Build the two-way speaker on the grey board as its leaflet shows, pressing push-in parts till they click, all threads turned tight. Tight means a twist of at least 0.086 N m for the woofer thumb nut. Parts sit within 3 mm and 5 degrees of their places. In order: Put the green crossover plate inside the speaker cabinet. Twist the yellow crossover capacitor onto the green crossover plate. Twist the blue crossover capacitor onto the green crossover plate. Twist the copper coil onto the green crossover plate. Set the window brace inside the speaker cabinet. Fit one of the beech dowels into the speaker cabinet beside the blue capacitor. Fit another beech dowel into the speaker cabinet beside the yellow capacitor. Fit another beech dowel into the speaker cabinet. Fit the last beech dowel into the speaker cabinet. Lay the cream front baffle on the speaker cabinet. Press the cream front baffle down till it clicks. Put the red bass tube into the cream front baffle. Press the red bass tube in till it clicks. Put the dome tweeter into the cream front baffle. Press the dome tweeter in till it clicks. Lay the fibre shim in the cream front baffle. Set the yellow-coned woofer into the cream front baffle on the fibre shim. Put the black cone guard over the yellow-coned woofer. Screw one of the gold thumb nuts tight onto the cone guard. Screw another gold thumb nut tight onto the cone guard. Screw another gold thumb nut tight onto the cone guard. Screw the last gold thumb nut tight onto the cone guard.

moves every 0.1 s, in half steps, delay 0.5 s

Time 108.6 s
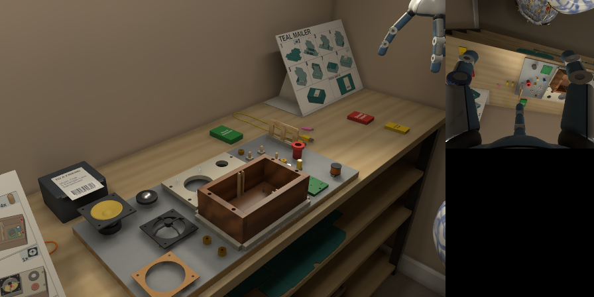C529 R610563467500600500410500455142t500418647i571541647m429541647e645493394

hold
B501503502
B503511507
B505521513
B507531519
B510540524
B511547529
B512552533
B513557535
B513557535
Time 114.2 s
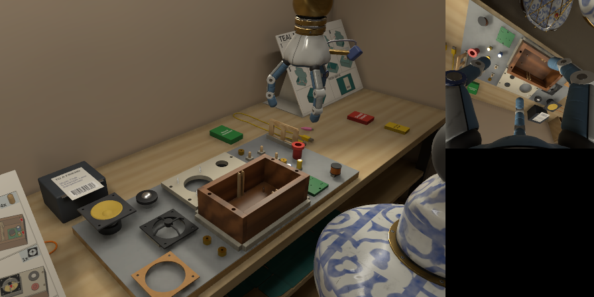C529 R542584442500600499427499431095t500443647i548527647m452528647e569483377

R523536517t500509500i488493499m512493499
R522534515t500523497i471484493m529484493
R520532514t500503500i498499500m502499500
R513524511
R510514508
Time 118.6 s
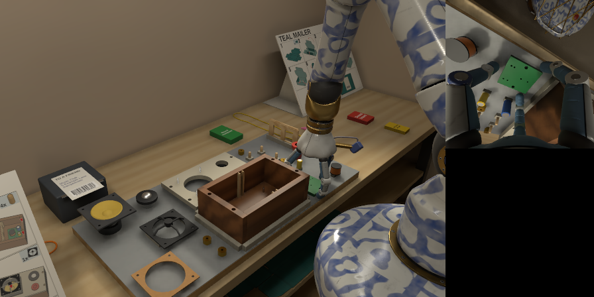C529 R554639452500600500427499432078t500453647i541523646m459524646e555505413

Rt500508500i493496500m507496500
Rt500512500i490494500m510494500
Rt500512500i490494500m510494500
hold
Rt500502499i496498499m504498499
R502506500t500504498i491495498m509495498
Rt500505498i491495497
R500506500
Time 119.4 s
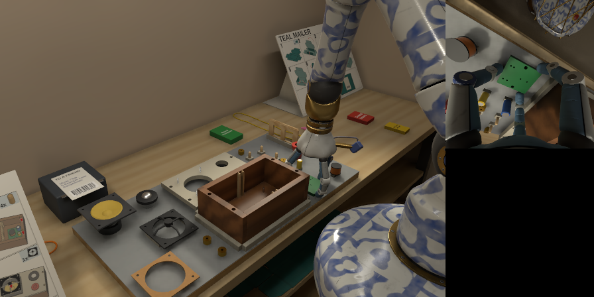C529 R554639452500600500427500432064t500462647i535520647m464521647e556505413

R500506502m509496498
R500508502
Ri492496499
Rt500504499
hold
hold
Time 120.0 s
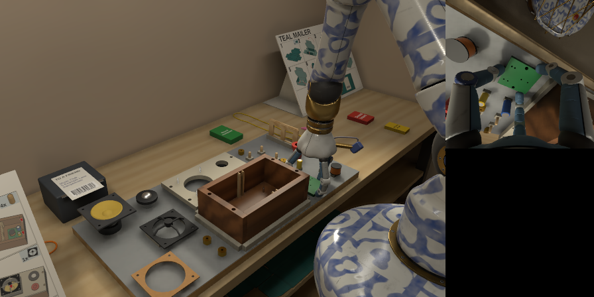C529 R554639452499600500427499432062t500463646i534520646m465520646e556505413

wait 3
Rt500503499i492497499m507497499
Ri493498499
Rt500502500m506498500
Ri494499500
R500504500
R500498500m505498500
R500488500
R500474500t500501500i494498499
R500446500m506498499
R498424499
R486416495
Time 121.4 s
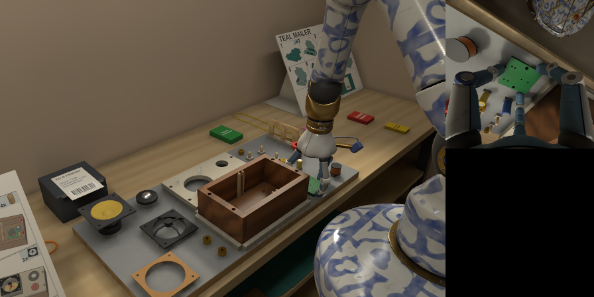C529 R554639452500600500427499432063t500462646i535520646m465521646e556505413

R469420491
R445440485
R427464479
R427484479
R440496484
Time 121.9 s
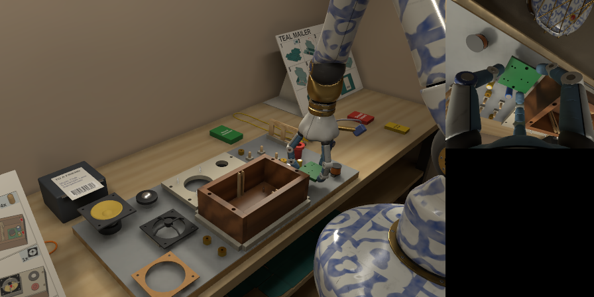C529 R553623451500600500427500432063t500462647i534520647m464521647e558496402

R465508490
R488518495
R500516498
hold
hold
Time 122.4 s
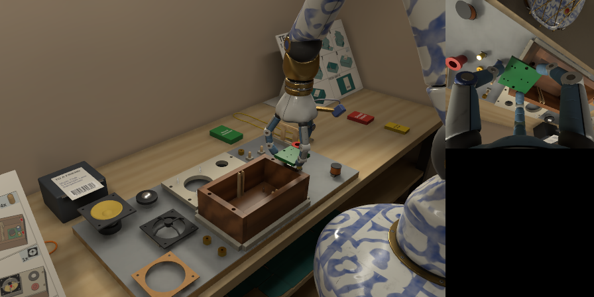C529 R537614447500600500427500432063t500462647i534520647m464521647e555493394

hold
R500504502500498502500
R502508501
R502508500e492504500
R502508500i496499499m505499499
Rt500501500i498500500m502500500
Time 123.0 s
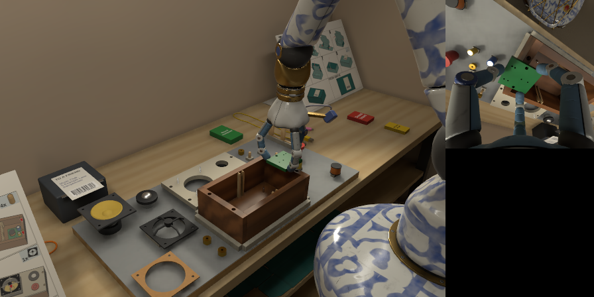C529 R535617446500600500427500432063t500462647i534520647m464521647e552494394

Rt500499500i501500500m499500500
Rt500498500i501501500m499501500
Rt500497500i502501500m498501500
Rt500497500i502501500m498501500
Rt500493500i505503500m495503500
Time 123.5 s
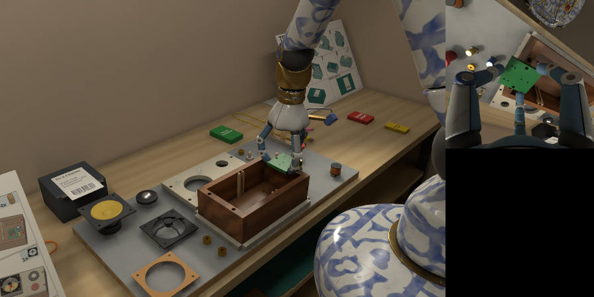C529 R535619446499600500427499431064t500462647i535521647m464521647e551495395

Ri504502500m496502500
Rt500495500m498501500
hold
hold
hold
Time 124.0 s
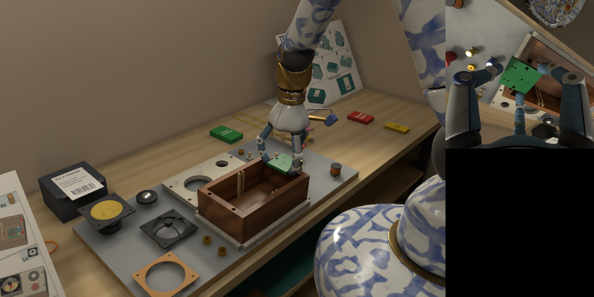C529 R535619446499600500427499431068t500460647i537521647m462522647e551495395

R500492500
R500478500
R498456500501498498500
R498442499505494495500t500503500i498499500m502499500
R492458492514480482500i496498500m504498500
R486484487523466468500t500504499i495497499m505497499
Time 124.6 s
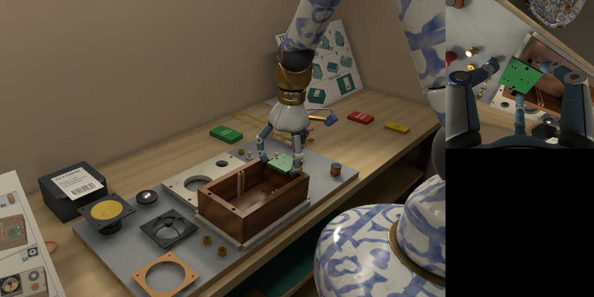C529 R535619446499600500427499431078t500453647i540523647m459524647e551495395

R482502484525460461500t500504500i497498500m503498500
R482510484524458457500t500503500i497498500m503498500
R484514485524460455500t500504500i495497500m505497500
R482516486521462452500t500503500i496498500m504498500
R484516485518464448500t500504500i496498500m504498500
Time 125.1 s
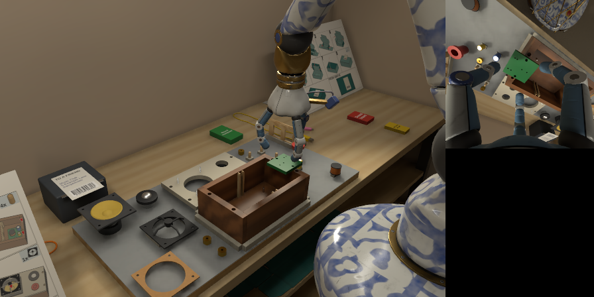C529 R535609446505600505433507427074t500455647i539523647m461523647e553491387

R484516485516466449500t500502500e412558445
R484516485514468447500t500504500i495497499m505497499
R484518485511470444500t500504500i497498500m504498500
R486518487508474442500t500504500i496498500m504498500
R489518488507478445500t500504500i497498500m503498500
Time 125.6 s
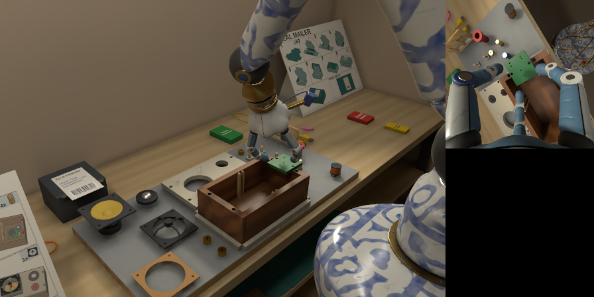C529 R530611442540584537480547414061t500461646i532519646m467519646e531498372

R491518490506484455500t500504500i497498500m504498500
R494520493503490468500t500504500i496498500m504498500
R497518497501496485500t500504500i497498500m503498500
R500516498501498496500t500504500i497498500m503498500
R500512500t500504500i497498500
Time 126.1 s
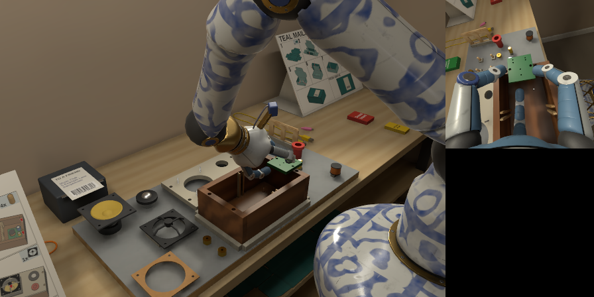C529 R527614439562552558531552421049t500466646i528516646m472516646e511518361

R500506500t500502499i497498499m503498499
Rt500501500i499500500m501499500
Rt500501500i498499500m502499500
R500500500t500503500i497498499m504498499
Rt500499500i500500501m500500501
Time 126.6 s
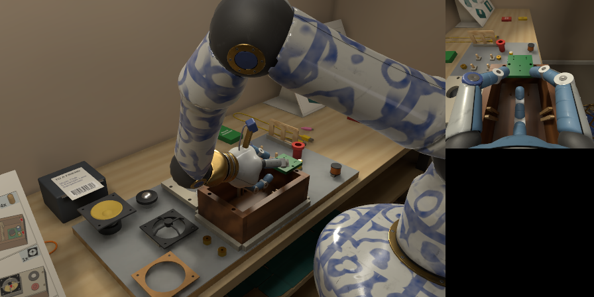C529 R526618438567538564546546424039t500472646i524514646m476514646e506527359

R502500501t500503500i496498499m504498499
R508500506500502500500t500499501i502501501m498501501
R513502511
R516502515
R518502516
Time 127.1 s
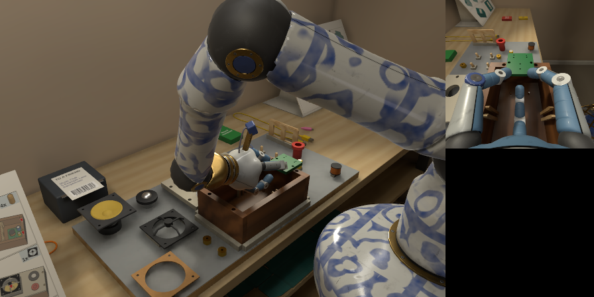C529 R526619438567538564546546424031t500476646i520511646m480511646e506528359

R515502513
R511502510
hold
hold
R500498500t500503500i498499500m502499500
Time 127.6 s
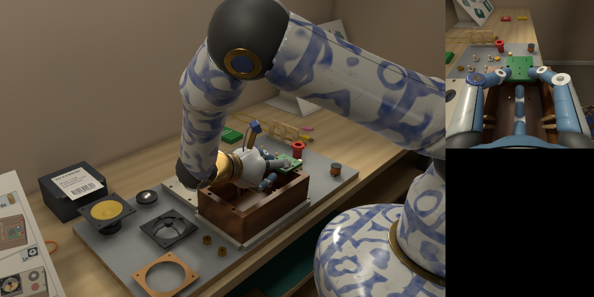C529 R529620441568538563545546424033t500475647i521512646m479512647e506528361

Rt500505500i496498500m504497500
Rt500505500
Rt500505500i496497500m504497500
Rt500505500i496497500m505498500
Rt500505500i496497500m505498500
Rt500505500i496498500m505498500
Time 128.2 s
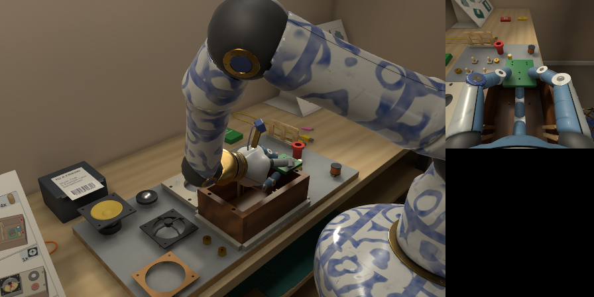C529 R530620442568538563545546424033t500476647i521512647m479512647e506528362

Rt500505500i495498500m505497500
Rt500506500i495498500m500499500
Rt500506499i495497499
Rt500508499i494497499
Rt500503499i494497500
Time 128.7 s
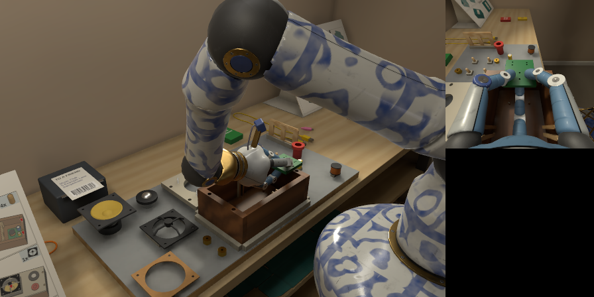C529 R530620442568538563545546424017t500484647i515508647m486508647e506528362

Ri494498500m501499499
Rt500502498i493498499
Rt500507497i494499497m506496497
Rt500509496i492498495m508495496
hold
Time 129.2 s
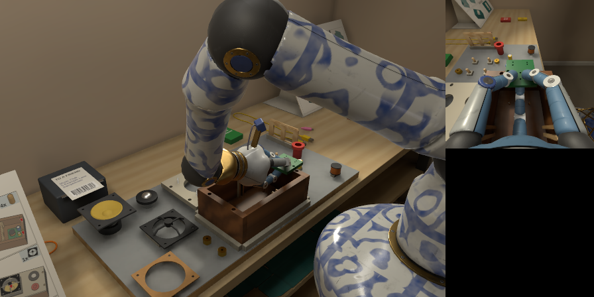C529 R530620442568537563545547424012t500488648i511505647m485509648e506528361

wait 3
R500496500
R498488499499500502500e505488495
R489474490492500508500e519462495
R478464479483500516500t500505498i496500498m505496497
R468472471474500527500
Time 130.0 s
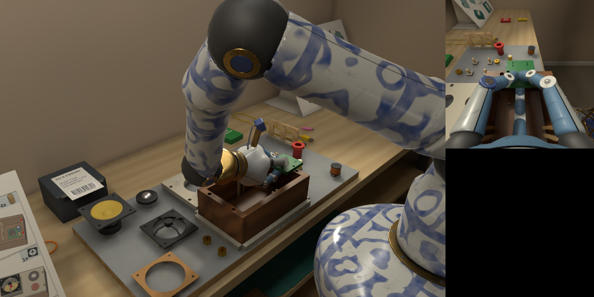C529 R531620442568537563545547424008t500489647i508501646m486509647e506528361

R466490471467500535500
R483522488472500529500m505495498
R503548503481500521500t500505498i495499498m506495498
R508550506490500511500m506494497
R505538505
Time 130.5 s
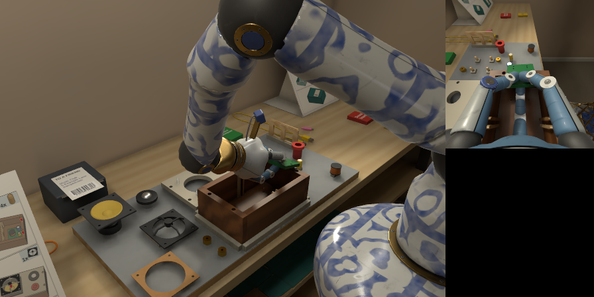C529 R527614439564549560541544420005t500491647i507502646m487509647e514515362

R502524501
R500516502t500504498i496499498m505495498
hold
R500502500
hold
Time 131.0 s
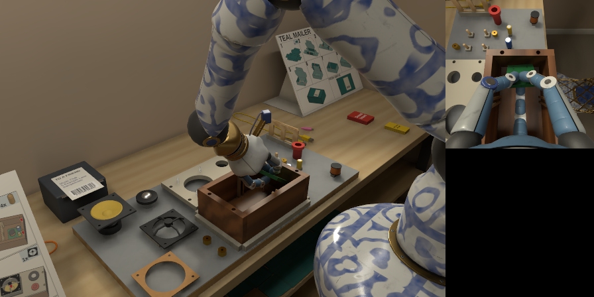C529 R524623437552570549534536413005t500492647i507503646m487509647e516512369

hold
R500506502500506500500
R501512504500510502500
R501514506500510502500
R501512504500506500500
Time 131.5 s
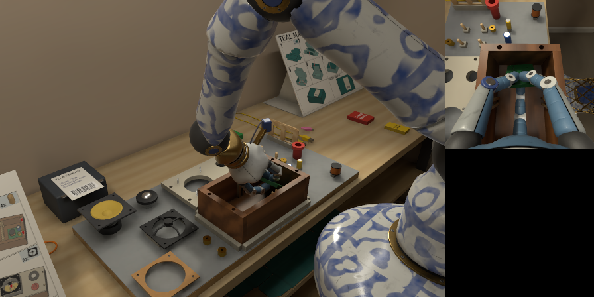C529 R524626437551570549534536413005t500492647i507503646m487509647e515513369

R498510500
R497508497
R497506497
R497504497
hold
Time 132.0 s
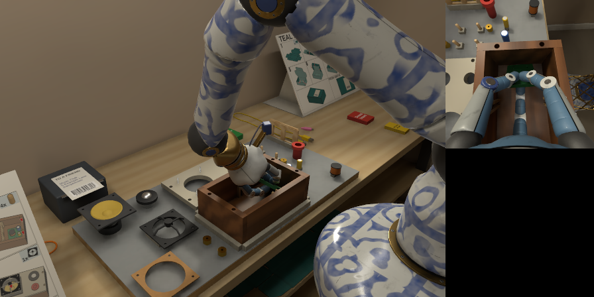C529 R525629438554571546528536411005t500492647i507503646m487509647e514516372

hold
hold
R500500500
R500502500
R498504499
